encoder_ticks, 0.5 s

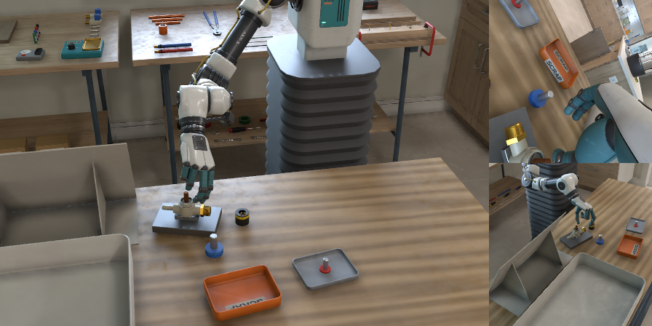R joints 21 39 93 33 -67 -21, 549 -479 123, 17 -31 -94, 96 28 8, 49, tips 15 15 124, 24 79 125, 7 79 125, -10 40 66, -21 39 60. Torso joints 386. Base. Camera 1708 -553 945, -83 14 -54, 17 99 0
2286,2490,3107,2427,1283,1814,49,15,15,124,24,79,125,7,79,125,-10,40,66,-21,39,60,386,0,0,2048

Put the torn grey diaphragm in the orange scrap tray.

2143,2687,3174,2722,1400,1539,49,15,14,124,24,79,125,7,78,125,-10,40,66,-21,39,60,386,0,0,2048
